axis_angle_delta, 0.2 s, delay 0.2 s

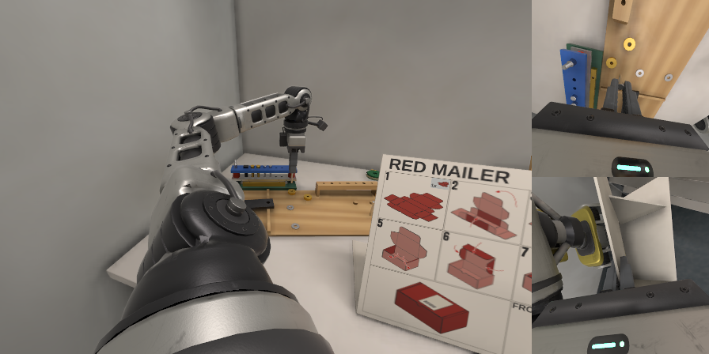R 241 -111 174, -46 35 -81, 87 0 -49, 3. L 310 612 124, 0 -1 -100, -29 -96 1, 10. Base. Head 74 29. Camera 66 87 405, 25 84 -48, 96 -28 0

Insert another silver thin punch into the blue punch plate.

right position: 0.0 0.0 0.1; rotation: -0.03 1.00 0.01 0.4; gripper: 0.0
left position: -1.6 8.5 2.9; rotation: 0.67 -0.42 0.61 0.8; gripper: 0.0
base: 0.0 0.0 0.0
